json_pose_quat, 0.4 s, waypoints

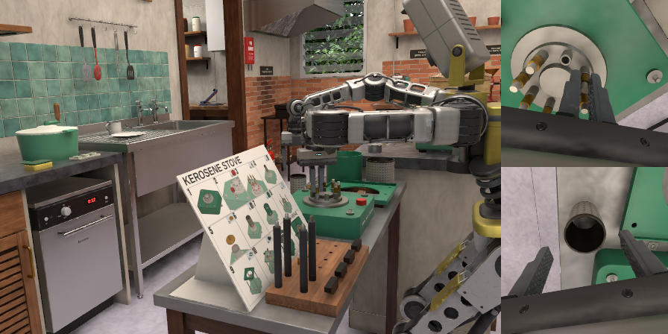R 576 -129 895, -1 0 -100, -95 -30 1, 83. L 428 106 877, 0 0 -100, 84 54 0, 11. Base. Camera 35 1324 1207, 44 -87 -20, -90 -44 -4
{"right": {"position": [0.576, -0.129, 0.895], "rotation": [0.003, 0.806, -0.591, -0.001], "gripper": 0.083}, "left": {"position": [0.428, 0.106, 0.877], "rotation": [0.002, -0.481, -0.877, 0.002], "gripper": 0.011}, "base": [0.000, 0.000, 0.000]}

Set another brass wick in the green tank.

{"right": {"rotation": [0.001, 0.807, -0.591, -0.001]}, "left": {"rotation": [-0.002, -0.483, -0.875, -0.001], "gripper": 0.026}}
